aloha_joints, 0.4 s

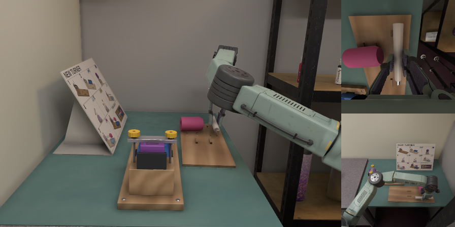R joints 20 109 88 78 77 96 -12, 531 -512 49, 10 -2 -99, -99 -5 -10, 19. Torso joints 608. Base. Camera 636 628 392, 5 -96 -27, -100 -6 3
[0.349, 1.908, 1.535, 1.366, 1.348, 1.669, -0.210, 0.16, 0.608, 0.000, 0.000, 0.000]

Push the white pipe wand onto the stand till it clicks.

[0.023, 1.918, 1.370, 1.723, 1.424, 1.561, -0.282, 0.07, 0.608, 0.000, 0.000, 0.000]
